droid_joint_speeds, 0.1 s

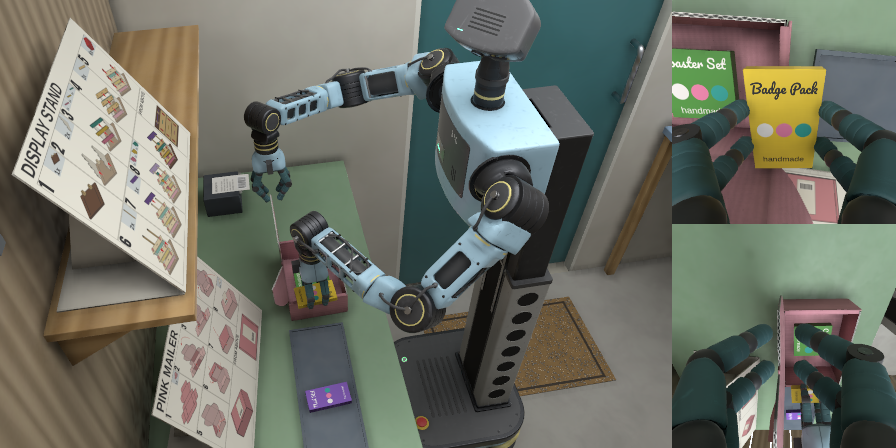R joints 56 39 -52 91 68 -99 -141, 527 -186 1055, 0 10 -100, -100 -3 0, 18, tips 19 -17 131, 19 17 131, -19 17 131, -19 -17 131. L joints 39 16 -59 89 40 -98 -30, 454 59 925, 0 0 -100, -8 100 0, 54, tips 18 35 131, 19 -35 131, -19 -35 131, -19 36 131. Torso joints 843. Base. Camera 515 973 2068, -9 -70 -70, -99 15 -2

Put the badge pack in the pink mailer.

[0.00, 0.00, 0.00, 0.00, 0.00, 0.00, 0.01, 0.84, 0.000, 0.000, 0.000, 0.000, 0.000, 0.000, 0.000, 0.000, 0.000, 0.000, 0.000, 0.000, 0.17, -0.67, -0.15, -0.77, -0.14, 0.19, 0.07, 0.65, 0.000, 0.000, 0.000, 0.000, 0.000, 0.000, 0.000, 0.000, 0.000, 0.000, 0.000, 0.000, 0.000, 0.000, 0.000, 0.00]
